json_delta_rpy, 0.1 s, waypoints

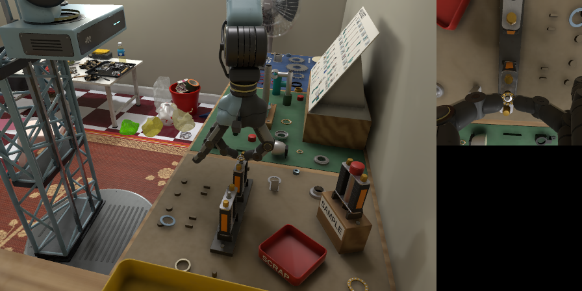R 611 -233 889, 1 0 -100, -99 13 -1, 13, tips 0 -20 158, 30 105 172, 0 16 160, -30 101 174. Base. Camera 634 -916 1359, -10 84 -54, 99 12 0

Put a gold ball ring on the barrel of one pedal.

{"arm": {"position": {"x": 0.4, "y": 0.1, "z": -11.1}, "rotation": {"roll": 0.1, "pitch": 0.3, "yaw": -0.1}, "grip": 0.00, "thumb": {"thumb_x": 0.0, "thumb_y": 2.6, "thumb_z": -1.5}, "index": {"index_x": 0.0, "index_y": 5.4, "index_z": -3.9}, "middle": {"middle_x": 0.0, "middle_y": -4.7, "middle_z": -2.1}, "ring": {"ring_x": 0.0, "ring_y": -0.4, "ring_z": 0.2}}}
